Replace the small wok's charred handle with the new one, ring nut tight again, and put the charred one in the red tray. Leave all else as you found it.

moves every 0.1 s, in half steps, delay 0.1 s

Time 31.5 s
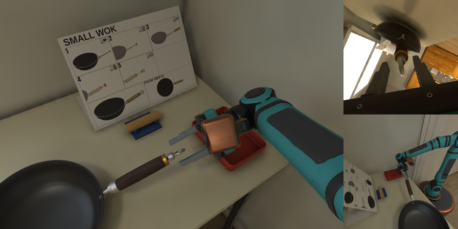C547 R506628332412534467547561437046

R501498497460514486500
R501498497423530471500
R501498497396540461500
R499498498386544456500
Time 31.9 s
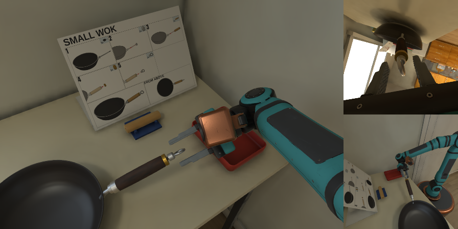C547 R506628332412534467545535418046

R499498498384544456500
R499498498384546456500
R501498497384546456500
R501498497384546456500
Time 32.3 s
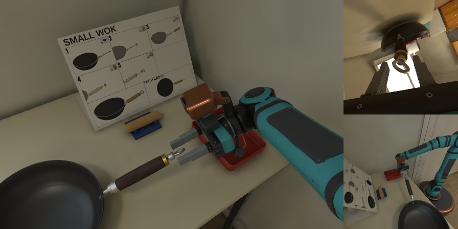C547 R506628332412534466520462410046

R499498498384546456500
R499498498384546456500
R499498498384544456500
R499498498384544456500
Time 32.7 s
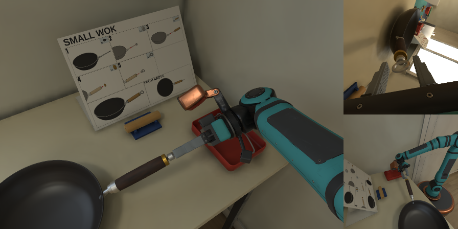C547 R506628332412534467482411457046

R499498498384544456500
R499498498384546456500
R501498497384546456500
R501498497384544456500
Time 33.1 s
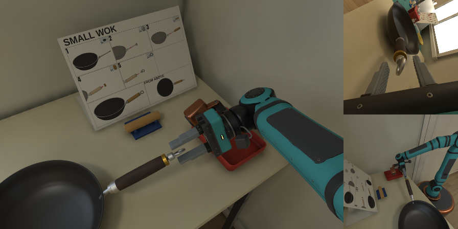C547 R506628332412534467456416531046

R499496498384544456500
R499498498384544456500
R499498498384544456500
R499498498384544456500
